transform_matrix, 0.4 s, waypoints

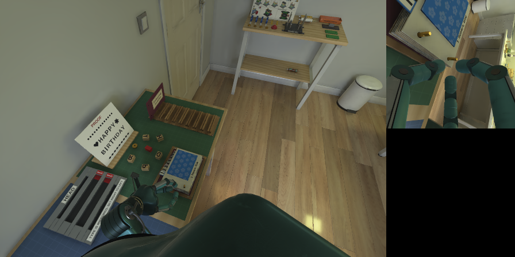R 279 -192 81, -23 -81 -54, -77 -18 61, 18, tips 0 -18 152, 15 9 152, -15 9 152. Base. Head -52 52. Camera 77 -59 737, 39 -49 -78, -78 -62 0
matrix: 0.590 -0.773 -0.235 0.279 -0.561 -0.183 -0.807 -0.192 0.581 0.608 -0.542 0.081; gripper: 0.018; thumb: 0.000 -0.018 0.152; index: 0.015 0.009 0.152; middle: -0.015 0.009 0.152
base: 0.000 0.000 0.000
head: -0.900 0.902

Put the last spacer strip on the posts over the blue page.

matrix: 0.629 -0.759 -0.169 0.293 -0.562 -0.293 -0.774 -0.152 0.538 0.581 -0.611 0.076; gripper: 0.031; thumb: 0.000 -0.024 0.152; index: 0.020 0.012 0.152; middle: -0.021 0.012 0.152
